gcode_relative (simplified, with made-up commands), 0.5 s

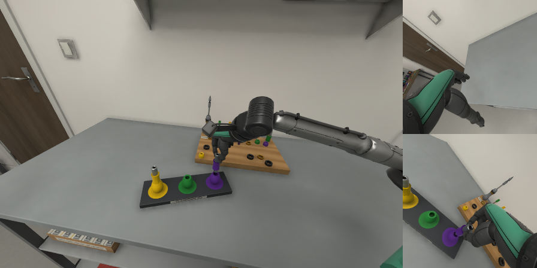R 456 -220 143, 3 1 -100, 100 0 3, 5, tips 15 33 124, 16 60 125, 7 45 62, -10 43 56, -22 41 51. L 507 329 287, 0 0 -100, -100 0 0, 96, tips 15 12 123, 21 -106 124, 4 -106 125, -13 -107 122, -28 -104 102. Base. Head -20 23. Camera 153 -32 438, 80 -32 -51, -35 -94 5

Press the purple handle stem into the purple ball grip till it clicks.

T1 G91 G1 X-0.8 Y-1.8 Z-4.1 A0.2 B0.5 C0.0 S0.0
